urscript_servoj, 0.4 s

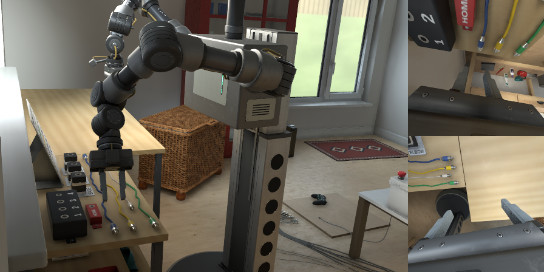R joints -19 129 14 143 -55 14 159, 323 -403 217, 0 0 -100, 0 -100 0, 110. L joints 106 -1 -139 89 -78 6 70, 566 252 104, 13 60 -79, -98 22 1, 35. Torso joints 659. Base. Camera 950 1274 601, -51 -81 -29, -85 52 7
servoj([-0.3359, 2.2430, 0.2464, 2.4959, -0.9639, 0.2433, 2.7731]) # right
rq_move(0) # right
servoj([1.8531, -0.0167, -2.4273, 1.5499, -1.3585, 0.1095, 1.2145]) # left
rq_move(174) # left
set_torso([0.659])
set_base([0.000, 0.000, 0.0000])

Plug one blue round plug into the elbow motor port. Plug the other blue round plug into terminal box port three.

servoj([-0.3388, 2.2419, 0.2461, 2.4966, -0.9630, 0.2401, 2.7733]) # right
servoj([1.7631, -0.0670, -2.4591, 1.4715, -1.3847, 0.1003, 1.2659]) # left
set_torso([0.660])
